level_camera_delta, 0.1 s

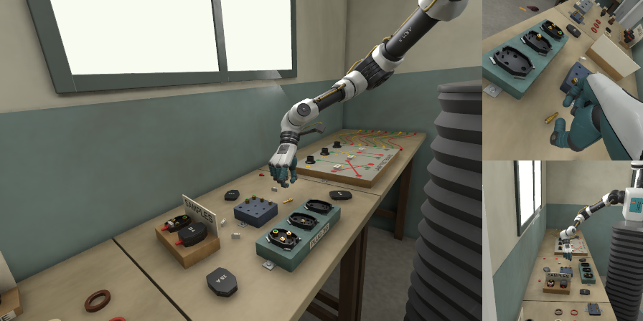R 129 319 696, 7 99 -9, -62 -2 -78, 10, tips 18 30 107, 17 66 108, 6 44 74, -10 40 66, -21 40 59. Base. Camera 375, -3 30 95, 100 9 0

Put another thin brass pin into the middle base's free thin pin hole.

R500501500496533496498t500500498i502492496m500500500r500500499l500500500 B500500500
